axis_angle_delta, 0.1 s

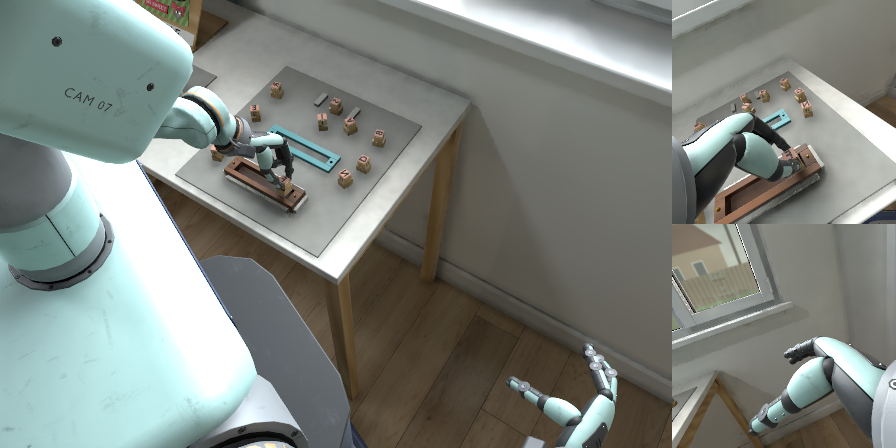R 388 -210 164, 24 87 -43, 97 -23 6, 81, tips 13 -10 103, 18 89 104, 3 90 105. L 298 307 54, -1 -41 -91, -90 -39 18, 5, tips 13 -28 105, 13 -53 105, 5 -37 53. Base. Camera 85 -278 832, 26 49 -84, 84 -55 -6

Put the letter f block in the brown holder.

right position: 0.0 0.0 0.0
left position: 0.3 -0.1 -0.5; rotation: 0.05 -0.61 -0.79 0.1; gripper: 0.0; thumb: 0.1 -0.7 -0.2; index: 0.1 0.6 -0.2; middle: 0.0 0.0 0.0
